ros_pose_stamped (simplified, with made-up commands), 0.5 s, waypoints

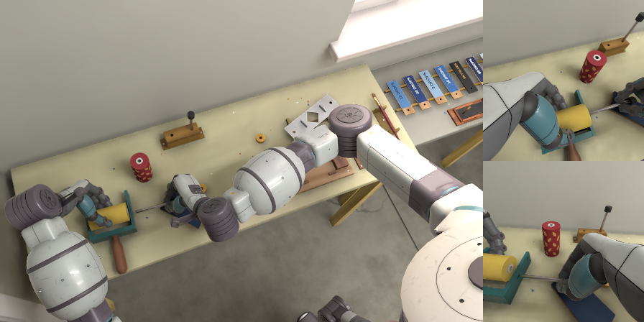R 668 150 41, 26 38 -89, 83 -56 1, 0, tips 22 47 152, 25 69 154, 9 56 78. L 747 305 69, -54 -24 -81, -82 37 44, 44, tips 22 -25 153, 29 -89 154, 6 -91 154. Base. Camera 312 326 1237, 24 -32 -91, -66 -74 8
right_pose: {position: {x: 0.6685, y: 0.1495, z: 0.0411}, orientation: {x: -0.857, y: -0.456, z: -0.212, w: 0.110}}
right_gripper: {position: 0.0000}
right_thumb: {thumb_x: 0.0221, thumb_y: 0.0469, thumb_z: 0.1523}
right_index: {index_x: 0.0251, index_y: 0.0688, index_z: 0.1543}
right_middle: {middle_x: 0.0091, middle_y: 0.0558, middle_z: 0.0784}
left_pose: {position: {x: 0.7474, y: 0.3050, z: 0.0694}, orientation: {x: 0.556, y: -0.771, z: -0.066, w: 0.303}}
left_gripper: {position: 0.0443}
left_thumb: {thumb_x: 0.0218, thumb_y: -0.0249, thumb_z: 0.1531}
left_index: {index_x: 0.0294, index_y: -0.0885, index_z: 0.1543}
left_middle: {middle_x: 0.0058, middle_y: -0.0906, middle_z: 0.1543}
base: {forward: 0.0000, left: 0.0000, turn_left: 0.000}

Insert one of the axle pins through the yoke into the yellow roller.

right_pose: {position: {x: 0.6696, y: 0.1519, z: 0.0384}, orientation: {x: -0.857, y: -0.456, z: -0.213, w: 0.110}}
right_gripper: {position: 0.0001}
right_thumb: {thumb_x: 0.0254, thumb_y: 0.0607, thumb_z: 0.1475}
right_index: {index_x: 0.0272, index_y: 0.0549, index_z: 0.1490}
right_middle: {middle_x: 0.0091, middle_y: 0.0558, middle_z: 0.0782}
left_pose: {position: {x: 0.7474, y: 0.3040, z: 0.0403}, orientation: {x: 0.556, y: -0.772, z: -0.066, w: 0.303}}
left_gripper: {position: 0.0295}
left_thumb: {thumb_x: 0.0227, thumb_y: -0.0407, thumb_z: 0.1501}
left_index: {index_x: 0.0299, index_y: -0.0802, index_z: 0.1527}
left_middle: {middle_x: 0.0065, middle_y: -0.0842, middle_z: 0.1527}
base: {forward: -0.0001, left: 0.0000, turn_left: 0.000}
